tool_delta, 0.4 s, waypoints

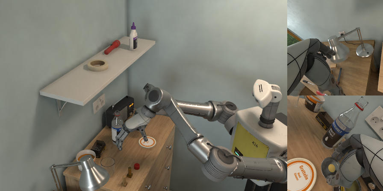R 7 1103 1535, 0 100 0, -99 0 -13, 50, tips 13 18 134, 25 82 135, 7 86 136, -11 45 63. L -33 790 976, 0 100 0, 92 0 38, 104, tips 9 10 133, 25 -112 135, 7 -113 135, -11 -113 131. Camera 1211, 1 50 87, 100 -2 0

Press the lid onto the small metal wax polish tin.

R421493497499500501485t502530492i499487497m500483496r500501499 L500500500
